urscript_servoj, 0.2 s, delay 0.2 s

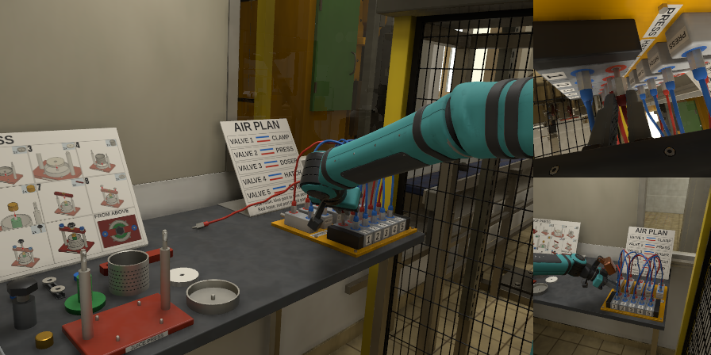R joints 26 -5 118 -66 46 92, 570 -405 87, 19 -81 -55, 98 22 1, 12. Base. Camera 70 540 402, 60 -76 -22, -78 -63 4
servoj([0.4466, -0.0868, 2.0627, -1.1455, 0.7993, 1.6057])
rq_move(228)
set_base([0.000, 0.000, 0.0000])

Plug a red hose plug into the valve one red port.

servoj([0.4455, -0.0843, 2.0717, -1.1615, 0.7960, 1.6236])
rq_move(255)
set_base([0.000, 0.000, 0.0001])
